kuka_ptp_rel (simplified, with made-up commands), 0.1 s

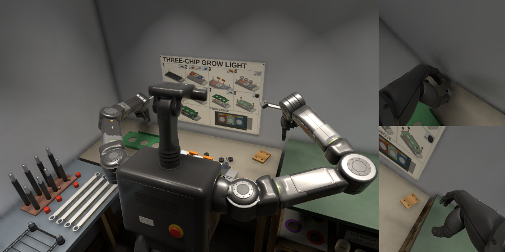R joints 110 62 -80 107 -106 81 -134, 539 -294 233, 0 0 -100, 100 -3 0, 66, tips 15 6 124, 24 87 126, 6 87 126, -10 40 66, -21 39 60. L joints 103 45 -112 46 74 -52 75, 698 531 69, 18 -11 -98, -52 -85 0, 33, tips 15 -23 125, 24 -71 126, 6 -71 125, -10 -40 66, -21 -39 59. Torso joints 190. Base. Camera -460 -323 896, 76 37 -54, 39 -92 -7

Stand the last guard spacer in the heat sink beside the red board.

R: GRIP(65.8)
L: PTP_REL {A1 -0.78, A2 -0.24, A3 0.02, A4 -0.14, A5 -0.41, A6 0.40, A7 0.84}
L: GRIP(24.9)
L: SET_thumb({thumb_x -0.1, thumb_y -3.0, thumb_z 0.0})
L: SET_index({index_x 0.0, index_y 3.5, index_z 0.0})
L: SET_middle({middle_x 0.0, middle_y 2.5, middle_z 0.0})
